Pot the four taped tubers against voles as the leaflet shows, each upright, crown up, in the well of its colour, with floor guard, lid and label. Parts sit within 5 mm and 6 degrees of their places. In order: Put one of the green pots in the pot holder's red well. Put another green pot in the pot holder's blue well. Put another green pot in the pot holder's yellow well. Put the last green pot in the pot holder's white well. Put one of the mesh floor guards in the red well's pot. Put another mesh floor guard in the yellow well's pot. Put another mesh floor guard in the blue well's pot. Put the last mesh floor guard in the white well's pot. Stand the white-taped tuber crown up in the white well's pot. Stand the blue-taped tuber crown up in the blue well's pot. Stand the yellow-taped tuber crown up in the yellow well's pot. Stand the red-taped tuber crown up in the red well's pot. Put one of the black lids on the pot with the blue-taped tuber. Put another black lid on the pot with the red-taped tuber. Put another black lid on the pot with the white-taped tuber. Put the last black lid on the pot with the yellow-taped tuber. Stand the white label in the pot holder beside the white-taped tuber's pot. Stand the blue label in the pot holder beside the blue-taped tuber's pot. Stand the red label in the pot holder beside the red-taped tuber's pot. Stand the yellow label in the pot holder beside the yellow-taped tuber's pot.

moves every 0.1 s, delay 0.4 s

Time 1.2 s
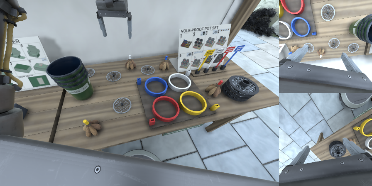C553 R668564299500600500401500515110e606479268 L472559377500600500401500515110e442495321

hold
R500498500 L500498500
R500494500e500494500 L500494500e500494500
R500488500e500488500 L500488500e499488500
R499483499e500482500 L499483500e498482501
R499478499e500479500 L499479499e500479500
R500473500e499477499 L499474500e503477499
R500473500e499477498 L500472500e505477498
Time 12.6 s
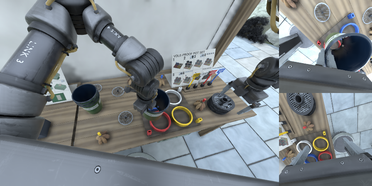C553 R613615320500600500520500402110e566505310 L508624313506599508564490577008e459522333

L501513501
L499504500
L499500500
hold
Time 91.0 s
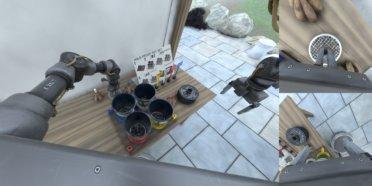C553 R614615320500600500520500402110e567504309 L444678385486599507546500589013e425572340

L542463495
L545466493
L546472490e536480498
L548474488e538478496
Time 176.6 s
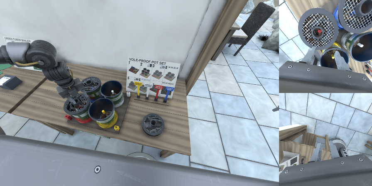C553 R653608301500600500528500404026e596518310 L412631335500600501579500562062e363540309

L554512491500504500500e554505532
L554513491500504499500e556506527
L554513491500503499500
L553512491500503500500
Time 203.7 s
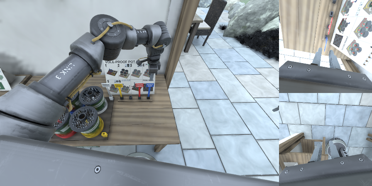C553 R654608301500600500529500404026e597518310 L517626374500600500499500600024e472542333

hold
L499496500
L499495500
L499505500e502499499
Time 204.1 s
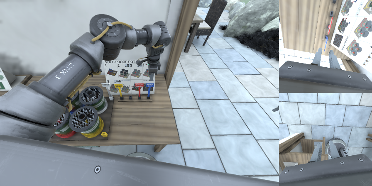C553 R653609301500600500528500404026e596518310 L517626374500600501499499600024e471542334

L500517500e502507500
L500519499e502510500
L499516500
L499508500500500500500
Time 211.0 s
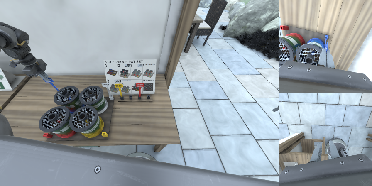C553 R654608301500600500528500404026e596518310 L344627371500600499499501600001e371543317

L499504501500500500500
L500511501501500500500
L500516500
L499518499501500500500e497515499
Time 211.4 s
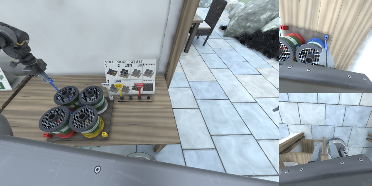C553 R654608301500600500528500404026e596518310 L344627371500600499499501600001e370543317

L499519500
L499519500
L500517501
L501514500
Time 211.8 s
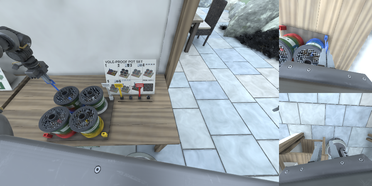C553 R653608301500600500528500404026e596518310 L344632372500600499499501600001e370545317

L501509500
L500504499
hold
hold
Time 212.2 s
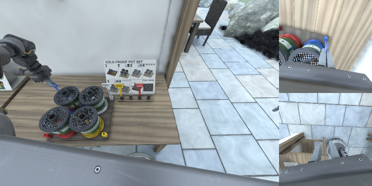C553 R654608301500600500528500404026e596518310 L344640372500600500499500600001e370552318

hold
L500499500500500500519
hold
L500500500
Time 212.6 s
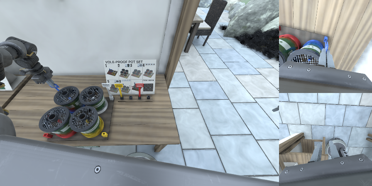C553 R654608301500600500528500404026e596518310 L344642372500600500499500600001e370553318

hold
hold
hold
L500493500
L500481500
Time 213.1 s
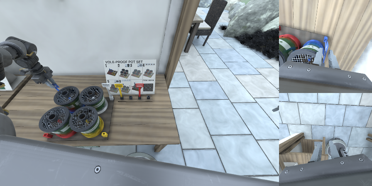C553 R653608301500600500528500404026e596518310 L344642372500600500499500600020e370553318

L504470500500500500504
L512461500
L524461500
L538469500
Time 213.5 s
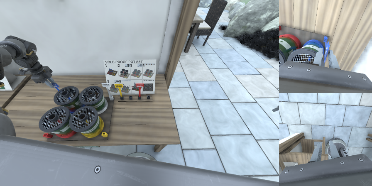C553 R654608301500600500528500404026e596518310 L344640372500600500499500600020e370553318

L549478500
L553485501e500485496
L554490501e504486500
L556493501e509486505
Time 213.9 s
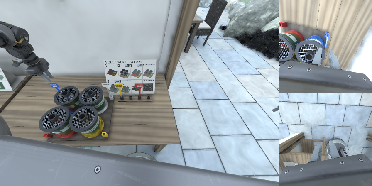C553 R654608301500600500528500404026e596518310 L351625372500600500499500600024e368543315

L556495501e513487509
L556497500e515490511
L556498501
L556499501
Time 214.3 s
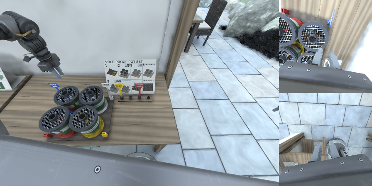C553 R654608301500600500528500404026e596518310 L371619372499600500499500600024e367536313

L555499501500500499500e522495516
L555499501e527490517
L556499501e530491518
L556499500e531495518
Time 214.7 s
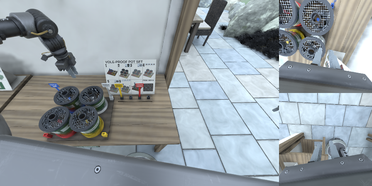C553 R653608301500600500528500404026e596518310 L397617373499600500499500600024e373532318

L556499500e533498518
L556499501e536499518
L555499501e538500517
L555499501e539500515
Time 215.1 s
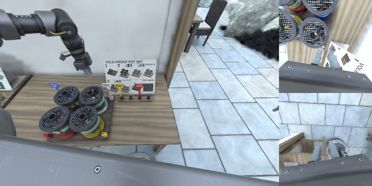C553 R654608301500600500528500404026e596518310 L421617373500600500499500600024e385529325

L555500500e542501514
L556501501e545500512
L556503501e549496509
L555504501e550497507
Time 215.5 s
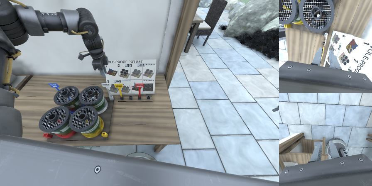C553 R653608301500600500528500404026e596518310 L444616373500600500499500600024e400529332

L554506501e550504506
L554510501e550509504
L551516501
L546522501
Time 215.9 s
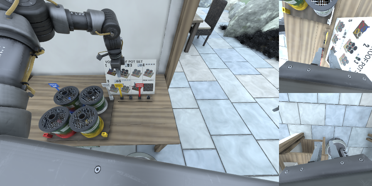C553 R653608301500600500528500404026e596518310 L468617374500600500499500600024e419528338

L535527500
L518527500
L505519500
L500508500
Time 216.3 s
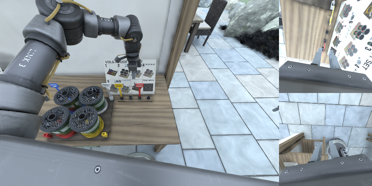C553 R653608301500600500528500404026e596518310 L490623374500600500499500600024e441531339

hold
hold
L500500500
L500505500
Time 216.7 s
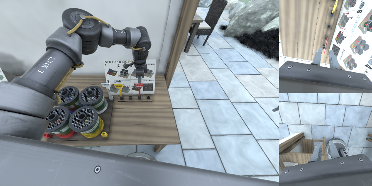C553 R653608301500600500528500404026e596518310 L498632374500600500499500600024e451540339

L499512500
L498518500
L498521499
L499520499
